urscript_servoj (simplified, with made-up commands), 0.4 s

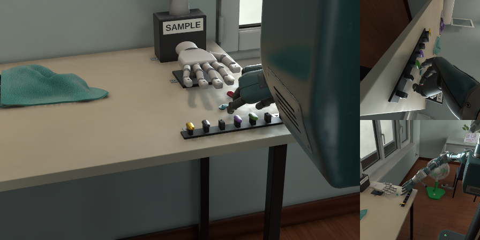R joints 63 44 -93 104 25 -27 -12, 575 -25 20, 71 -4 -70, 4 100 -2, 26, tips 18 28 124, 22 91 125, 5 46 118, -9 33 67, -20 34 60. Torso joints 642. Base. Camera -444 301 534, 88 -15 -46, -17 -98 -2
servoj([1.1002, 0.7677, -1.6188, 1.8189, 0.4433, -0.4680, -0.2115])
rq_move(187)
set_thumb([0.018, 0.028, 0.124])
set_index([0.022, 0.091, 0.125])
set_middle([0.005, 0.046, 0.118])
set_ring([-0.009, 0.033, 0.067])
set_little([-0.020, 0.034, 0.060])
set_torso([0.642])
set_base([0.000, 0.000, 0.0000])

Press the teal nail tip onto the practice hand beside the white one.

servoj([1.3189, 0.7245, -1.7834, 1.7841, 0.7884, -0.5006, -0.3416])
rq_move(188)
set_index([0.020, 0.090, 0.125])
set_middle([0.005, 0.046, 0.119])
set_ring([-0.010, 0.033, 0.068])
set_little([-0.019, 0.034, 0.060])
set_base([0.000, 0.000, -0.0004])
